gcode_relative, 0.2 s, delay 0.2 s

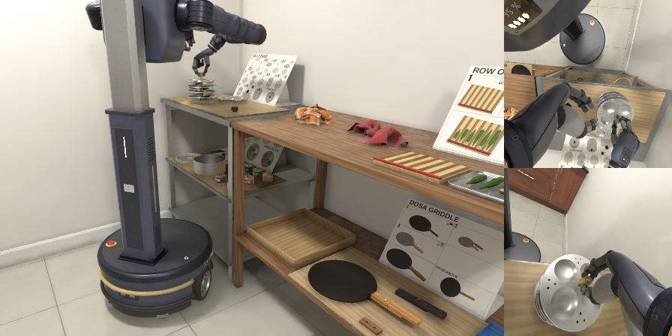R 496 -36 1014, -2 3 -100, -38 92 4, 10, tips 15 35 123, 24 61 125, 6 59 125, -10 43 56, -22 42 51. L 317 -49 1162, 82 7 -56, 56 5 83, 21, tips 15 -29 124, 24 -65 126, 6 -65 125, -10 -40 66, -21 -39 59. Base. Camera -1332 -841 1168, 91 26 -33, 28 -96 2

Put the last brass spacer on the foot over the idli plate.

T1 G91 G1 X0.6 Y0.2 Z-1.3 A0.0 B0.0 C0.0 S0.0
T2 G91 G1 X0.0 Y0.0 Z0.0 A0.0 B0.0 C0.0 S21.1
